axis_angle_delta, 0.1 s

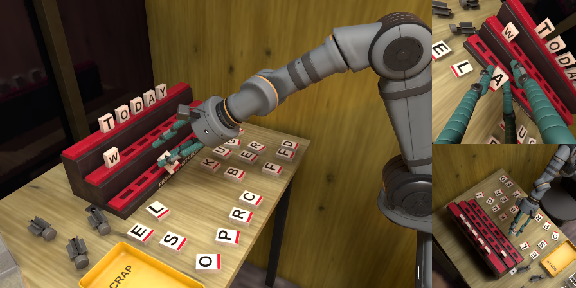R 746 150 123, 75 18 -64, 65 2 76, 43. Base. Camera 323 637 571, 41 -72 -55, -87 -50 0

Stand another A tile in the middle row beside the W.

position: 3.2 0.3 1.6; rotation: 0.02 -1.00 -0.05 9.2; gripper: 4.1
base: 0.0 0.0 0.0
